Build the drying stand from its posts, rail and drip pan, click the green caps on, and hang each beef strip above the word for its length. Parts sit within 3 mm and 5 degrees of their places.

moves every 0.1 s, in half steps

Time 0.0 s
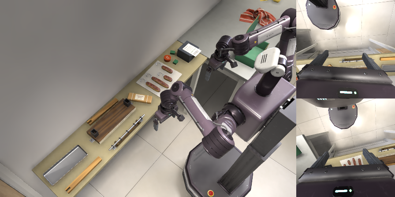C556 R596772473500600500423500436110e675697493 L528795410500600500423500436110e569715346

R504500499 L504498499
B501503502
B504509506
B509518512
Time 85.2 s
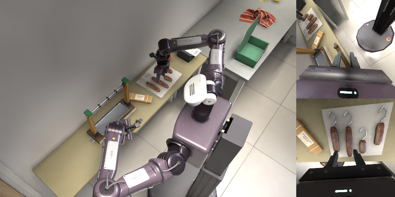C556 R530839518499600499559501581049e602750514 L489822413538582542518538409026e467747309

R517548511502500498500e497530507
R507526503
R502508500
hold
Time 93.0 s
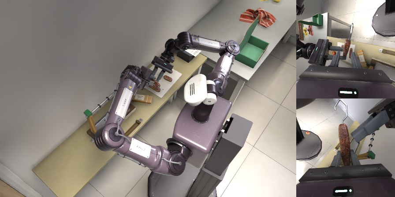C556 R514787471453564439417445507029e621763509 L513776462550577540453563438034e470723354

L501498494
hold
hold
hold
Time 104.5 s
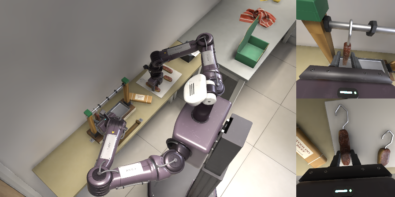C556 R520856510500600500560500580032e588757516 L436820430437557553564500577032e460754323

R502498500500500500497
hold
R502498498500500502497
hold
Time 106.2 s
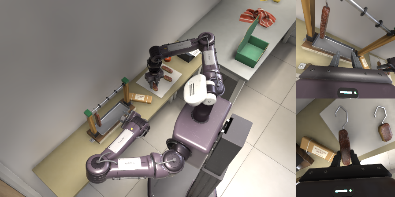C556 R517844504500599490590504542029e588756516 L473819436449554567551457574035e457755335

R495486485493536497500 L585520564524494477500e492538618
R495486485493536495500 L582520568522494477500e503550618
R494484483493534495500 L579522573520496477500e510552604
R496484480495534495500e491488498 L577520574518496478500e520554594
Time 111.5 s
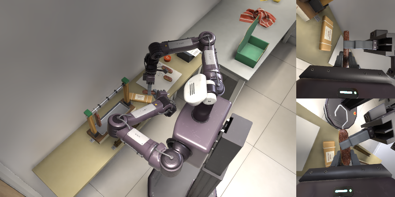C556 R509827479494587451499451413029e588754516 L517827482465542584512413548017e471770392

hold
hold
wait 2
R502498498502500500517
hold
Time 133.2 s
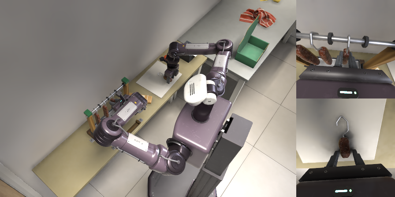C556 R547856528500600500558500582043e615764512 L455814455438558552564500577016e466732364

hold
R502498498500500500497 L501500496
L501500496500500500516
R502498498500500500497
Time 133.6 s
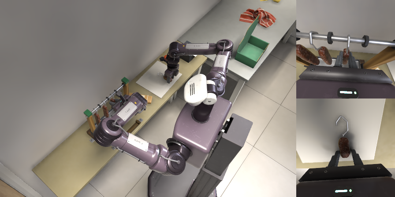C556 R547856528500600500558500582037e615764512 L455814455438558552564500577016e466733364

hold
R500498498500500500497
hold
R500498498500500500497
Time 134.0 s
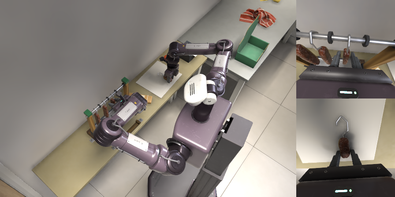C556 R547856528500600500558500582031e615764512 L455815455438558552564500577032e466733364

R502498498 L502498498
R502498498500500500497
hold
R502498498500500500497
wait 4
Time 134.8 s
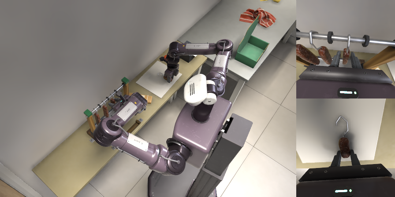C556 R547856528500600500558500582029e615764512 L455815455438558552564500577032e466733364

R499476496 L517484484
R495456495500504500500 L533472471502500500503
R485456489496514501500 L538472467508496490500
R476470485492524502500 L537480472514492481500
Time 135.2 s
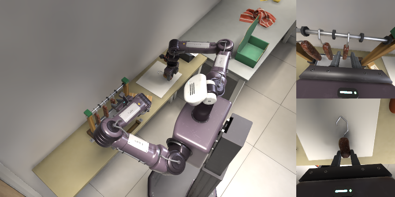C556 R545849527500600498562502579029e615764512 L461810450439559553563496577032e467730361

R468480484492532502500 L529492484517492474500
R465488481490534500500 L525504495518492470500e487512468
R465492481490534500500 L535510511520494469500
R466492483490534500500 L549514530520498471500
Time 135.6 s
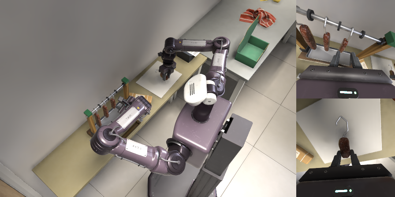C556 R538846523498600491579507561029e609761514 L468811450449563558555472579035e464732355

R468490482490534500500 L565518554521502473500
R466488483490534500500 L574520570521506475500e494534546
R466488485489532498500 L578522577522508477500e500534557
R466488485489532496500 L578522577521506481500
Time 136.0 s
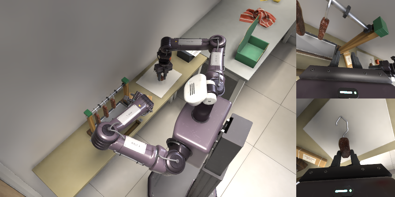C556 R530845520496599484592510538029e603759515 L483815464463562570550450571035e463739364

R466488483489534496500 L579522575521504483500
R466488485489534496500e466486503 L578522569523500483500
R468488484489532496500 L573520556527492482500
R468486486489532494500 L568520543527484484500
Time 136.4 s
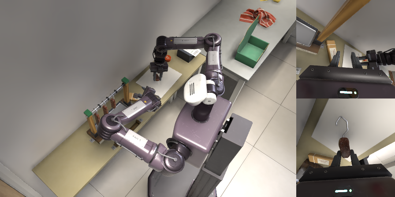C556 R522842517494597477599509512029e597757516 L500821480470553579541432561035e466750380

R468486486489532494500 L558520531526478486500e531564569
R468486486489532494500 L544518523522478489500e531562559
R468486486489534494500 L523518524515484493500e526540544
R466488485489534494500 L505516525509490496500e522514528
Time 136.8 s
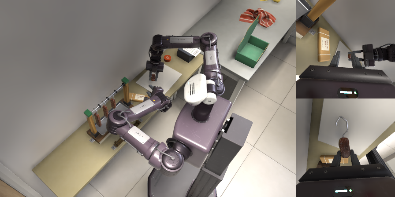C556 R515840515492595470599504486029e591756516 L509825487462543582526420555035e472763392

R466488485487532495500 L499510515e511502514
R468486486486532493500 L501502504
R470486486488532492500
R472486483488532492500
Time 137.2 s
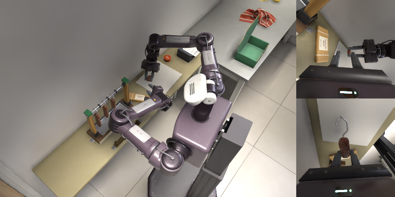C556 R508838512488592463592496462029e586757516 L509827489461542582524419553035e473764394

R472486483487532495500
R474486483486532493500
R473484479488532492500
R475484477488530492500 L499498496
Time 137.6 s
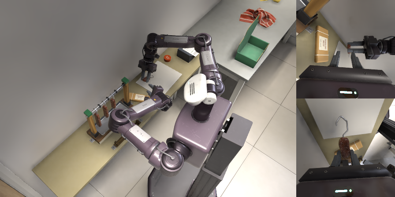C556 R502835509484589457580486441029e584758516 L509827489461542582524419553035e473764394

R479484476486530493500
R482484473486532491500
R489484466485530489500
R494480460485530489500
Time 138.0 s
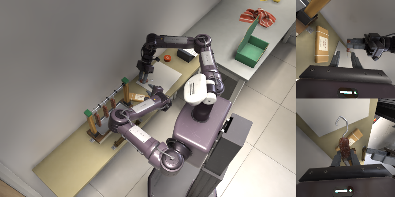C556 R497832503479585452563474427029e584760516 L509827489461542582524419553035e473764394

R501480457485530489500
R505480456485526489500
R504484462488520490500
R502490473491516494500
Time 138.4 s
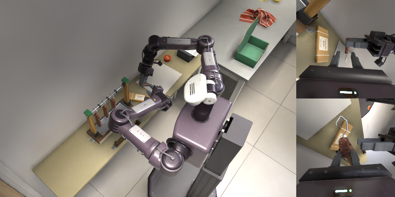C556 R498828495476582448544461419029e588762517 L509827489461542582525419553035e473764394

R501494484
R500496492498502498500
hold
R502498498
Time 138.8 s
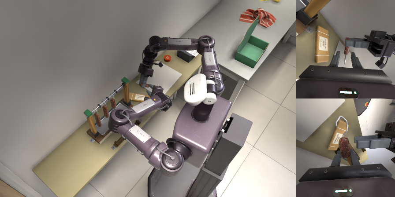C556 R498827493476581446541458419029e589762517 L509827489461542582524419553035e473764394

hold
hold
L498502509503502505500
L494506522504502511500
L492508528504502509500
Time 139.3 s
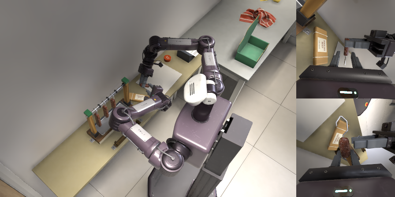C556 R498827493476581446541458419029e589762517 L508828492460539583528419552035e475761396

L490510529503502503497
L487512527500500502500
L489510523
L494506511
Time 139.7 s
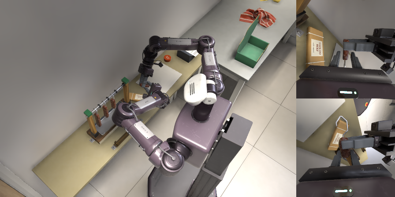C556 R498827493476581446541458419029e589762517 L505831499459538583530420551032e479759400

L500500500500500500497
hold
L502498498502500500497
L502498498
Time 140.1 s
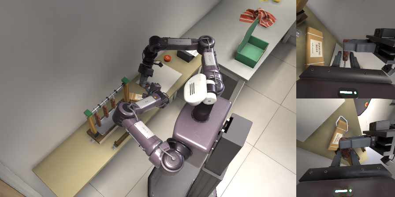C556 R498827493476581446541458419029e589762517 L505831499459537583530419551026e479759400

L502498498500500500497
hold
L499498496500500500497
hold
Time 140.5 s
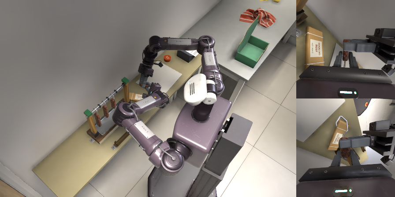C556 R498827493476581446541458419029e589762517 L505831499459537583530420551020e479759400

L502498498500500500497
hold
L502498498500500500497
hold
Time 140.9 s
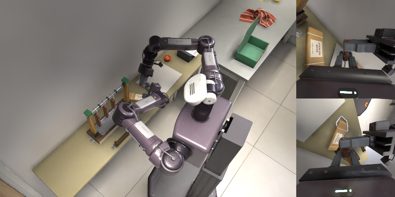C556 R498827493476581447541458419029e589762517 L505831499459538583530420551016e479760400

hold
hold
R501498496500500500518
hold
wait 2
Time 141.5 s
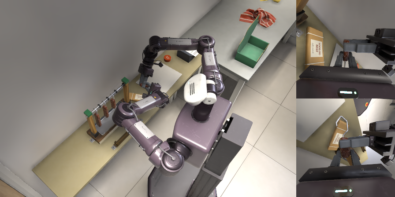C556 R498827493476581447541459419038e589762517 L505831499459538583530420551016e479760400

hold
hold
R503492503
R507476513
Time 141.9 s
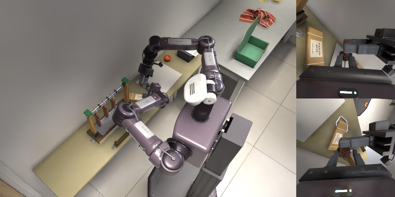C556 R498827493476581447541458419047e589762517 L505831499459538583530420551016e479759400

R517464523 L501496496502500500500
R529462531e516480499 L501494494503498497500
R546474535e528476496 L497492488507496492500
R563492538e544478495 L497490484510492488500
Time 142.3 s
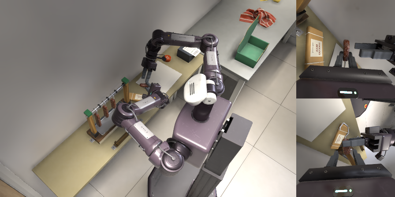C556 R504820500475581447541459419047e594758516 L505830498459537583527418550016e478760399

R573504536e548494494 L492486481515488483500
R573504536e543498493 L489484476518484480500
R564504529e538500494 L488482474522482477500
R547502521e528504496 L488482474521482475500
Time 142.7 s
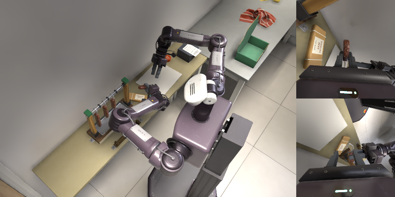C556 R519821509475581446541459419047e605758514 L503827494455532583509409540016e474764394

R529502510 L486482474522484477500
R513500501 L486482474524484477500
L486482474524484477500
L486482474522484477500
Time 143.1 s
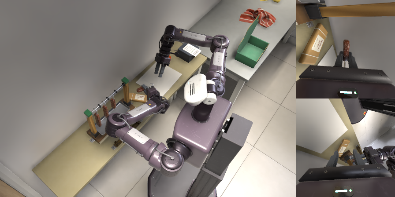C556 R523822510476581446541458419047e607758514 L500823489450527582487404524016e470767389

L486480474524486477500
L486480474524486477500
L486480474524486477500
L486482472526486476500
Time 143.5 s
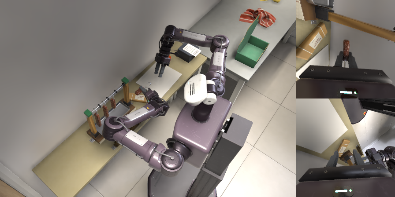C556 R523822510476581447541458419047e607758514 L496820483446523581467406505016e467767385

L484482473526486478500
L482482475524486479500
L482482475524488479500
L484482475526488478500
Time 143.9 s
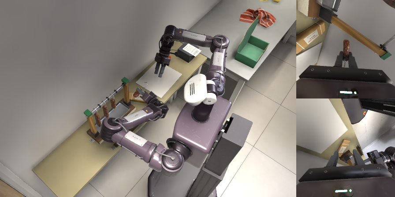C556 R523822510476581447541458419047e607758514 L493816478441517579452414483016e465763383

L484482475526488478500
L484482475526488478500
L482482473526488478500
L482482473528488480500
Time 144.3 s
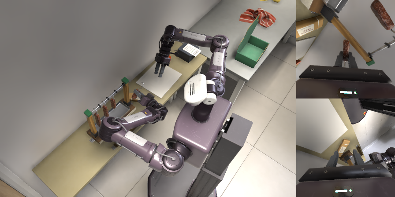C556 R523822510476581447541458419047e607758514 L489812473436512576441429462016e465759381

L482484475528488480500
L482484475526490480500
L480484476526490480500
L480484474528490480500
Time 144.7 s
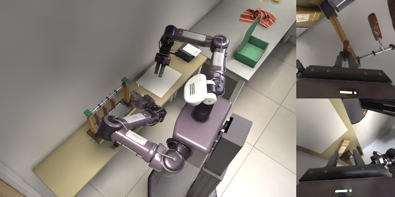C556 R523822510476581447541458419047e607758514 L484809468432507573435448444016e465754380

L480484476528490480500
L479486476528490480500
L479486476530492479500
L479488476531492481500
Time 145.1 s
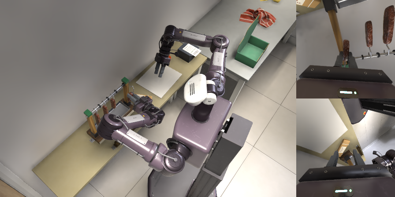C556 R523822510476581447541458419047e607758514 L480806463428503569433473431016e466749379

L479488478529492482500
L477488480527492482500
L473490489522494487500
L470492504513496493500
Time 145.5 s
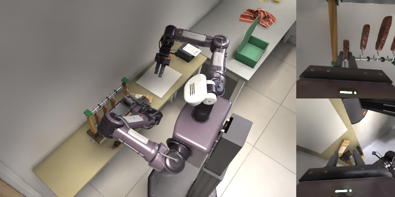C556 R523821510476581447541458419047e607758514 L474804460424499565435497424016e467745378

L473496510507498496500
L487498505
L498498500500500500500
R502498498
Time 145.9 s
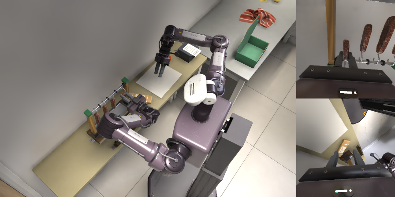C556 R523822510476581447541458419047e607758514 L471804462424498564436500424016e466745377

hold
hold
L491498506500500498500
L483496516
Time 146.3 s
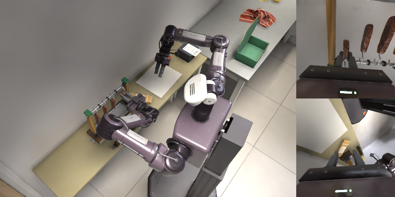C556 R523822510476581447541458419047e607758514 L469803463423499564436500423016e465746377

L477498519
L477502519
L484510512
L494518501
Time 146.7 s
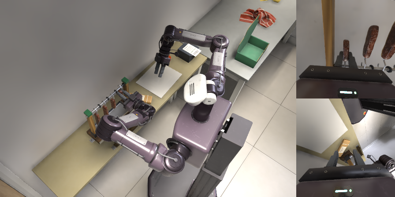C556 R523822510476581447541458419047e607758514 L465805467423500564436500423016e465748376

L500522498
L502522498500500500516
hold
L501504496
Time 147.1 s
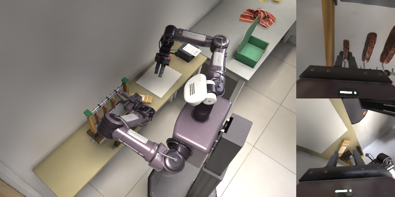C556 R523822510476581447541458419047e607758514 L465809467423499564436500423016e466749379

hold
hold
L500498498
hold
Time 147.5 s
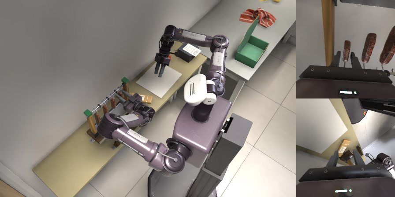C556 R523822510476581447541458419047e607758514 L465809467424500564436500424032e466749379

hold
hold
L512500489495500495500
L522500479489500488500
L529500471488500484500
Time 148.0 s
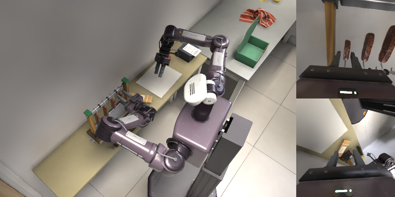C556 R523822511476581446541458419047e607758514 L467809465424506564436500423032e463752375

R501498496500500500524 L533502464486500483538
L539512451489500486500
L543522436492500490500
L544528429
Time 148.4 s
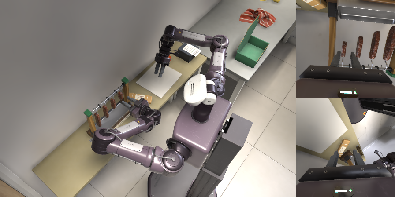C556 R523822510476581446541458419047e607758514 L476812455425520563436500424032e459759366

R502498498 L540532428
L532526440
L521518455
L509510476
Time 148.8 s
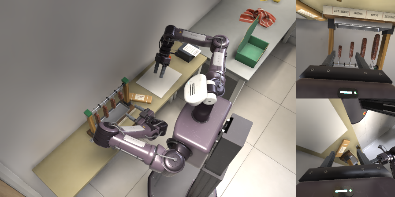C556 R523822510476581446541458419071e607758514 L483818442425520563435500424070e461753372

L502504491
L501500496
hold
hold
hold
